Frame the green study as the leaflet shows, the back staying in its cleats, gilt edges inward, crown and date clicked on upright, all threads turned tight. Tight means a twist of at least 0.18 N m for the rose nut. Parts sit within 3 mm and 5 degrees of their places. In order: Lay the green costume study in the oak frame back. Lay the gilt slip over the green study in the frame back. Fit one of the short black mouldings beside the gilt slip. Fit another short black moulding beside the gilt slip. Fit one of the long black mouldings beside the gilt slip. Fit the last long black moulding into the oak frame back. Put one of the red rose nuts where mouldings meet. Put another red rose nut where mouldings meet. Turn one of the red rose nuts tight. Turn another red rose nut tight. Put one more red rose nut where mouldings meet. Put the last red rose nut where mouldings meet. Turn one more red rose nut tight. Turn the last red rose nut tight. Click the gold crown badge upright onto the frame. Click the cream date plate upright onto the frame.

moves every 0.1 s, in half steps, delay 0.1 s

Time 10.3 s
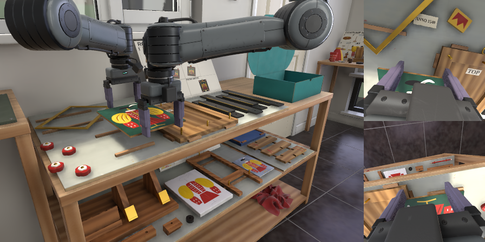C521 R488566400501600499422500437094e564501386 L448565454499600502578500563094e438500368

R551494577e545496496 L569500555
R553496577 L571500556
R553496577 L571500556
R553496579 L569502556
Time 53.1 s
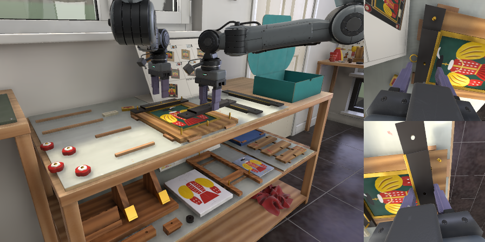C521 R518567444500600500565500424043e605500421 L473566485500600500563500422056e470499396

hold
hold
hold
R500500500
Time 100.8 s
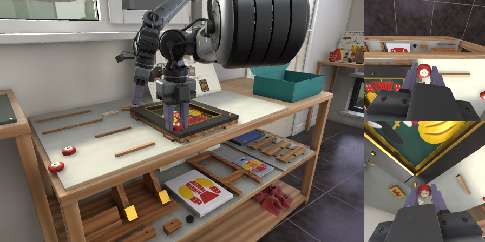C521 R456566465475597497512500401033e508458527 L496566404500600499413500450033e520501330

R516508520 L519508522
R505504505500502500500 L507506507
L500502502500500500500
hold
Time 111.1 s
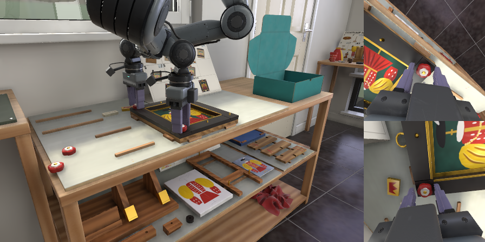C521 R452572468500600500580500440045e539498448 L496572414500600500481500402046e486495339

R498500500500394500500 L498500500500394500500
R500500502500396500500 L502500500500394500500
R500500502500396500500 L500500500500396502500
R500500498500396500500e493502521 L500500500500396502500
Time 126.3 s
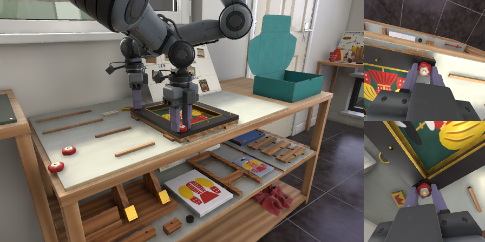C521 R453572468500600499506499400034e535498443 L496572414499600500413499451032e469485346

R498498500500564500500 L500498498500564500500
L500498502500524500500
L500498502500504500500
R500500498500502500500
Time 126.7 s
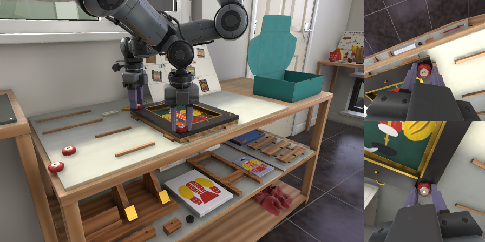C521 R452572468500600500469499405033e533498442 L496572413500600499401500487033e466482348

R500500498500502500513 L500498502502500500513
hold
hold
hold
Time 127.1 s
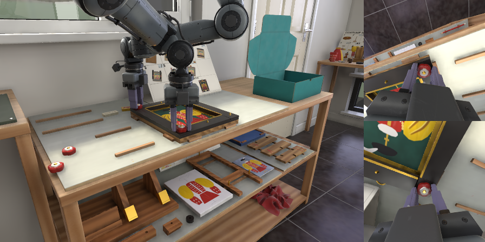C521 R452572468500600500469500405033e533498442 L496572414500600500401500487045e466482348

hold
hold
hold
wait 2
R500500500500466500500
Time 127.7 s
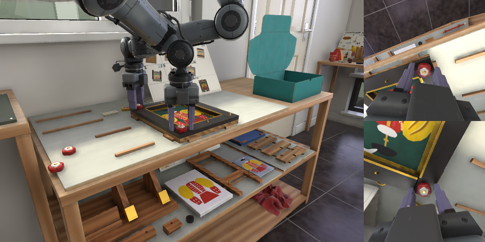C521 R452572468500600500468500405046e533498442 L496572413500600500401500487046e466482348

R500500500500430500500
R500500502500418500500
R500500500500418502500
R500498500500418502500
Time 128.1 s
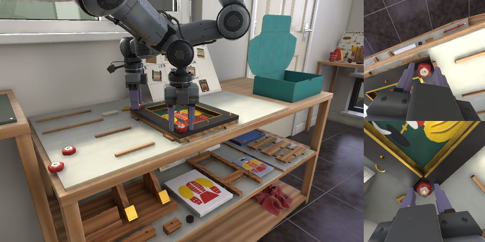C521 R452572468500600500518500402046e536498445 L496572414500600500401500487046e466482348

R500498498500420500500
R500500500500420500500
R500500500500424500500
R502500500500454500500
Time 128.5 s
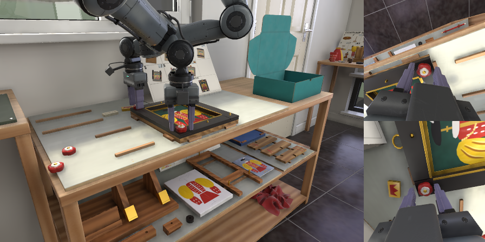C521 R452572468500600500572500430046e538498447 L496572414500600500401500487046e466482348

hold
R498500500500498502500
R498500500500500502476
hold
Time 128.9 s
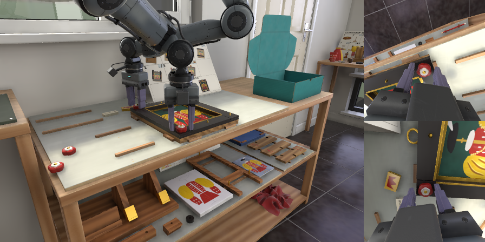C521 R452572468499600500581501441046e538498447 L496572413500600500401500487046e466482348

hold
hold
hold
hold
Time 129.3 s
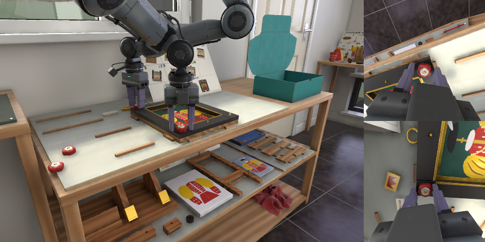C521 R453572468500600500581500441033e539498447 L496572413500600500401500487046e466482348

hold
hold
R496500502500538500500
R496500502500574500500e496502498
R496500500500588500500
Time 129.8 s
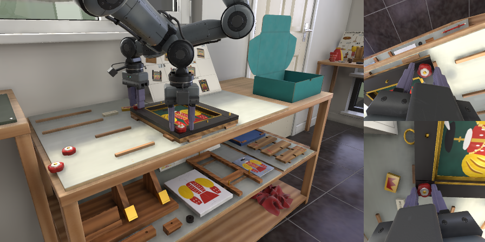C521 R453572468500600499568500427034e538498446 L496572413500600500401500487046e466482348

R500500502500590500500
R498500502500588500500
R500500500500582500500
R500500500500552500500
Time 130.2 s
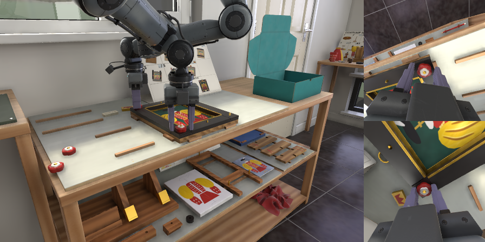C521 R452572468499600499509499400034e535498443 L496572413500600500401500487046e466482348

R500500498500518498500
hold
hold
hold
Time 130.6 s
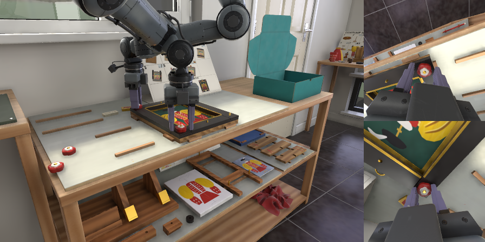C521 R452572468500600500493500400032e535498444 L496572414500600500401500487046e466482348

hold
R500500498500498500514
hold
hold
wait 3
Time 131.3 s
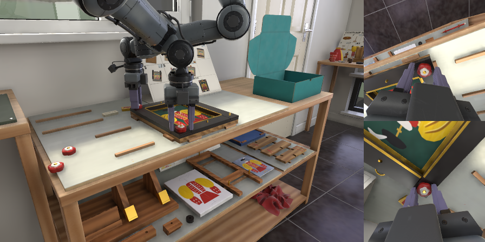C521 R452572468500600500493500400046e535498444 L496572413500600500401500487046e466482348

hold
hold
hold
R500490500 L500490500
R500478500 L498480500500496500500
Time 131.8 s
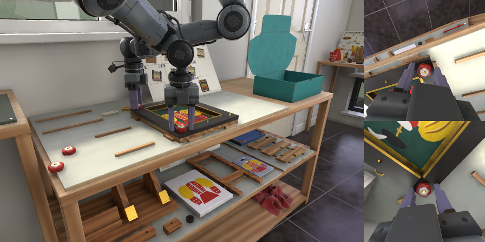C521 R452571468500600500494500400046e535498445 L496571413500600500401500487046e466482348

R498472500500494500500 L490474499500480500500
R494472497500488500500 L480474496500462500500e493498491
R492482497500482500500 L469484490500442500500e474480495
R490492497500476500500 L459492487500426500500e469474492
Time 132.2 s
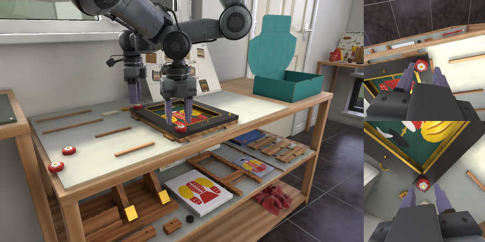C521 R451566467500600500502500400046e537499449 L492566412500600500408500460046e463480346

R489496495500474500500 L457498487500418500500e480486485
R489498495500474500500 L457500487500414500500e486492482
R490498497500474500500 L457500489500414500500e495500477
R488498497500474500500 L455500489500416500500e501504474
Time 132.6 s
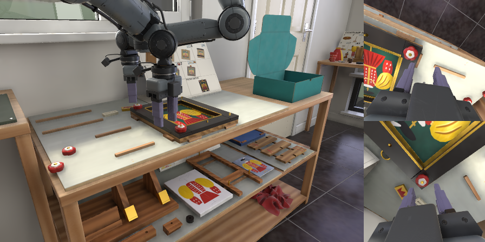C521 R449565466500600500522500402046e536499451 L482566410499600500451500413046e459478342

R489500495500474500500 L455502487500416500500e493498477
R489500495500474500500 L457500487500414500500e494498479
R491498495500474500500 L455498489500414500500
R491498495498474500500 L457500489500416500500
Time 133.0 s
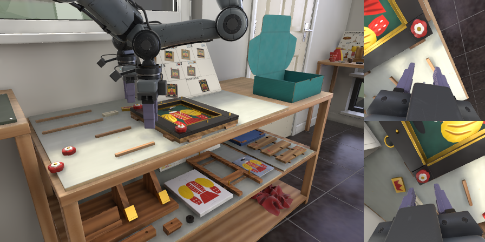C521 R446565465500600500541500409046e534499452 L472566407500600500514500401046e459479337

R491500495498474500500 L457502487500416500500
R489498495500474500500 L455500487500416500503
R488498497502474500500 L455500487500414500500
R488498497500472500500 L455500489500414500500
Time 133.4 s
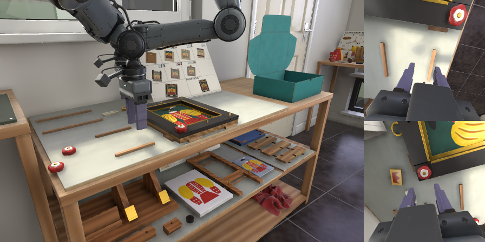C521 R444565464500600500559500419046e532500452 L462566404500600500571500430046e462482332

R489498495500472500500 L457500489500416500500
R491498495500474500500 L455500487500416502500
R490498497500474500500 L457500489500416502500
R488500497500474500500 L457500489500414500500
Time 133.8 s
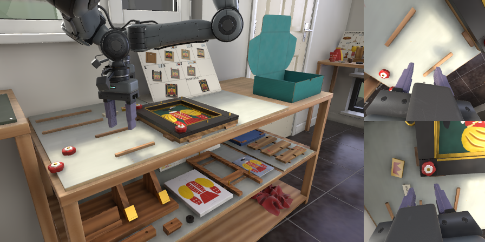C521 R442564463500600500574500433046e531500453 L453566402500600500599500488049e465484330

R488498497500474500500 L457500489500414500500
R491498495500474500500 L455500487500416500500
R491500495500474500500 L457500489500416500500
R489500495500474500500 L455500489500414502500
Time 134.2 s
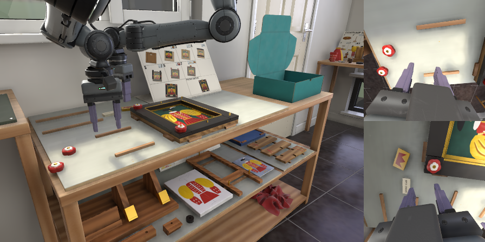C521 R439564462500600500586500450046e529500453 L443566399500600500586500551049e467486330

R488498497500474500500 L455500489500416502500
R490498497500474500500 L457500487500416500500
R491498495500474500500 L455500487500416500500
R489498495500474500500 L455500489500416502500
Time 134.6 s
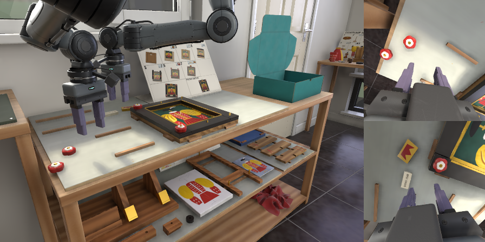C521 R437564461500600500595500468046e527500454 L433566396500600500537500593049e469487332

R488498497500474500500 L457500489500416502500
R490500497500474500500 L457500489500416500500
R491500495498474500500 L459502489500418500500
R491498495498476500500 L461506489500426502500e501500506
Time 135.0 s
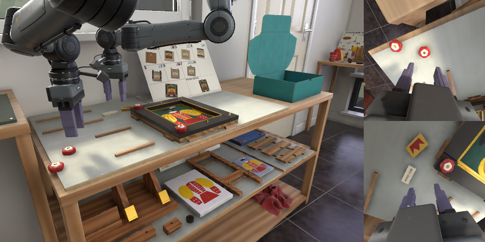C521 R435564460500600500599500488046e525501453 L424566394501600500473500596049e471488335

R492498497500484500500 L471520490500444502500
R494500499500490500500 L481528494502464502500
R498500500500494500500 L492530499502484500500
L498524500500496500500
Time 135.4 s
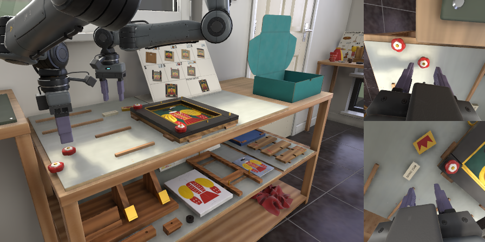C521 R433563460500600500600500497046e523501453 L419572392500600500445500584049e471488336

L498512502
hold
hold
hold
L502506498
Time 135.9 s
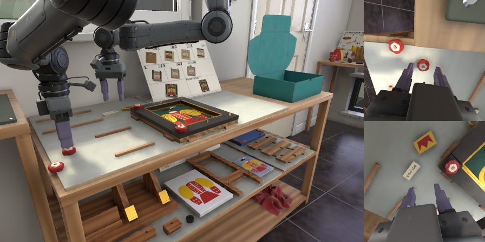C521 R433563460500600500600500497046e523501453 L419573393500600500445500584049e471488336

L504514498
L504524498
L504528498500500502500
L502522500
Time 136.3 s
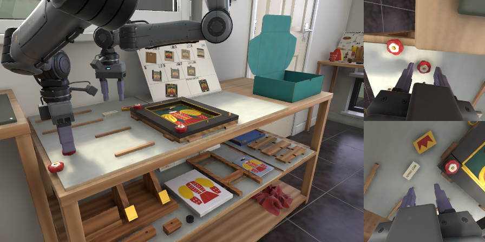C521 R433563460500600500600500497046e523501453 L419578392500600500445500584049e471488336

L502516500
L498508500
hold
hold
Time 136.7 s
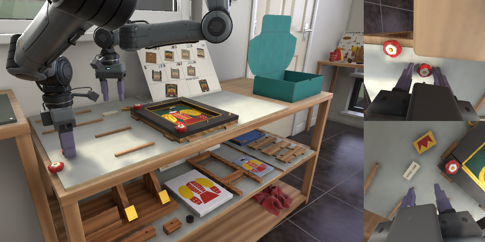C521 R433563460500600500600500497046e523501453 L419580392499600500445500584049e471488336

L502500500500500500473
hold
L500500500
hold
hold
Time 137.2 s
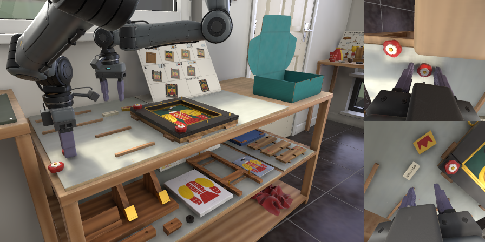C521 R433563460500600500600500497046e523501453 L420580392499600500445500584048e471488336

hold
hold
hold
hold
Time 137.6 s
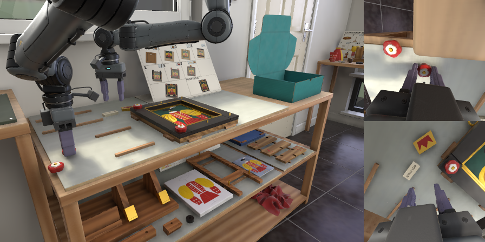C521 R433563460500600500600500497046e523501453 L420580392499600500445500584032e471488336

hold
L500490500
L502476500
L502458498
R500500496500496500500 L500444496e504502497
